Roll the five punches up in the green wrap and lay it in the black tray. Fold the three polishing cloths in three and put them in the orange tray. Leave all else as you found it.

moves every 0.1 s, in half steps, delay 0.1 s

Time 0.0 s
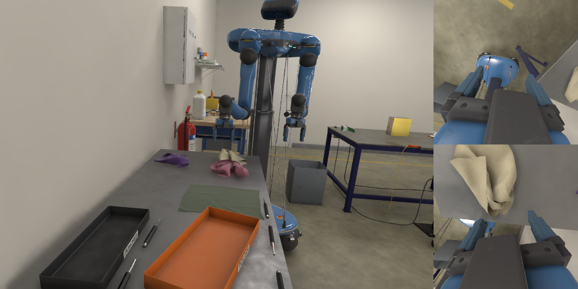C515 R513596642500600500403500476094e547561711 L613588633500600500403500477094e640553704

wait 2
B502502498
B504504496
B505505494
B507506492
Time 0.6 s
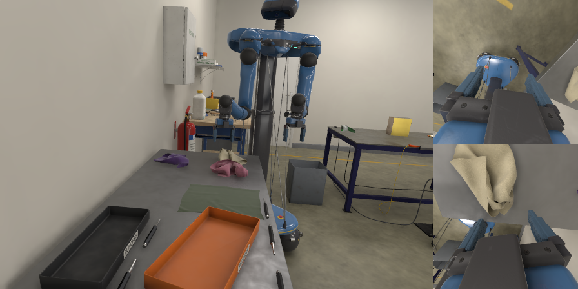C515 R513596642500600500403500477094e548561710 L613588632500600500403500477094e641553703

B509508490
B510510488
B511512486
B514514484
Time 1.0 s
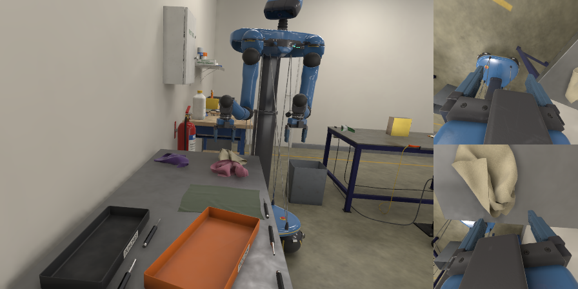C515 R514596642500600500402500480094e551561709 L614588628500600500402500481094e644553699

B516515483
B517516481
B518518479
B520519477
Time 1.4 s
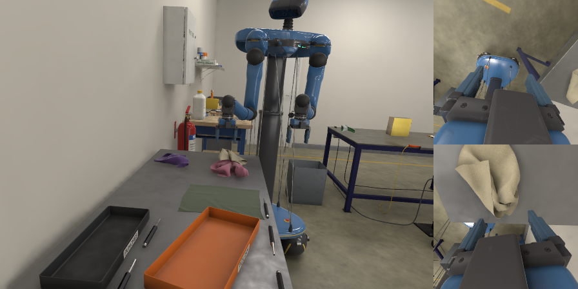C515 R517596642500600500401500486094e557561707 L616588622500600500401500486094e649553692

B522520475
B523522474
B524524472
B526525470
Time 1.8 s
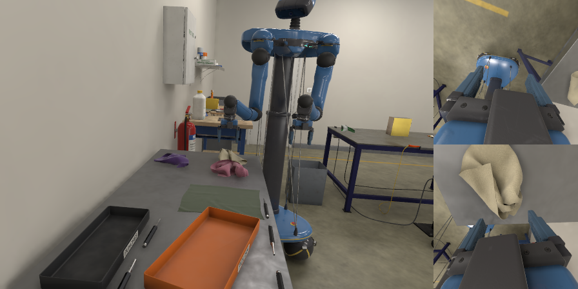C515 R520596641500600500400500494094e565561703 L617588614500600500400500494094e656553681

B528526469
B529527468
B530528466
B532530464
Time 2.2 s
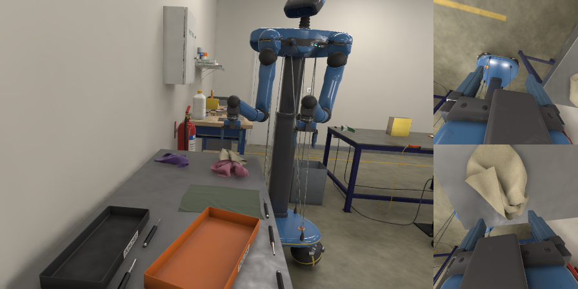C515 R525596639500600500400500505094e577561695 L618588601500600500400500505094e664553662

B533531463
B534532462
B535532461
B536533459
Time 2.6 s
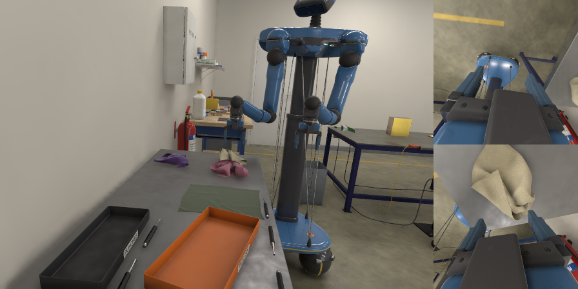C515 R529596637500600500401500515094e585561688 L618588590500600500401500515094e670553648

B537534458
B538535457
B539536456
B540537456
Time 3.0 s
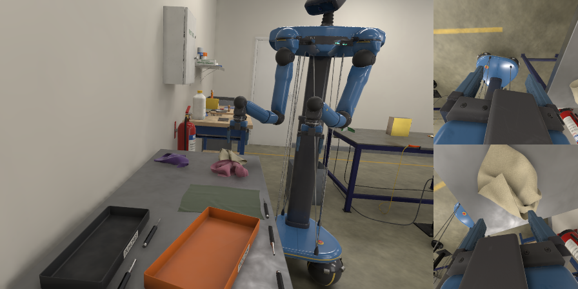C515 R534596633500600500404500528094e596561677 L616588575500600500404500528094e674553627

B541538455
B541538454
B542538453
B542538453
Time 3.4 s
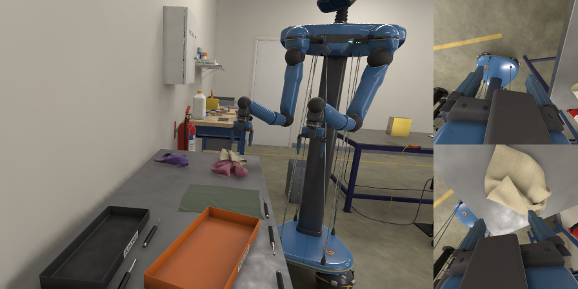C515 R539596629500600500409500541094e606561664 L612588560500600500409500541094e677553603

B543539452
B543539452
B543540452
B543540451
